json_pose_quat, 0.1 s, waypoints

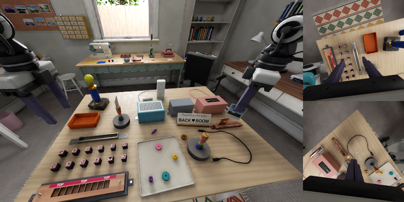R 494 -309 200, 1 -1 -100, -84 54 -1, 1. L 384 373 212, 0 0 -100, 99 14 0, 70. Base. Head 6 38. Camera 156 9 473, 78 8 -62, 11 -99 0
{"right": {"position": [0.494, -0.309, 0.200], "rotation": [0.000, -0.478, 0.878, -0.005], "gripper": 0.001}, "left": {"position": [0.384, 0.373, 0.212], "rotation": [0.000, 0.655, 0.756, 0.000], "gripper": 0.070}, "base": [0.000, 0.000, 0.000], "head": [0.106, 0.665]}

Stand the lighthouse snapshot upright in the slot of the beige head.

{"right": {"position": [0.471, -0.277, 0.201], "rotation": [0.002, -0.375, 0.927, -0.002], "gripper": 0.000}, "left": {"rotation": [0.000, 0.649, 0.761, -0.001]}, "base": [0.000, 0.000, 0.001], "head": [0.097, 0.664]}
